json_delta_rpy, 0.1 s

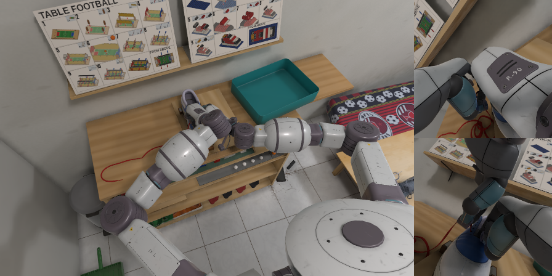R 865 31 868, 59 34 -73, 73 15 66, 0, tips 29 55 100, 27 56 152, 9 55 93. L 839 82 883, 22 23 -95, -95 -16 -26, 0, tips 25 -50 133, 32 -64 135, 9 -55 79. Base. Camera 176 271 1826, 51 -20 -84, -37 -93 0

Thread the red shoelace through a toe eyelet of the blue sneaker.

{}
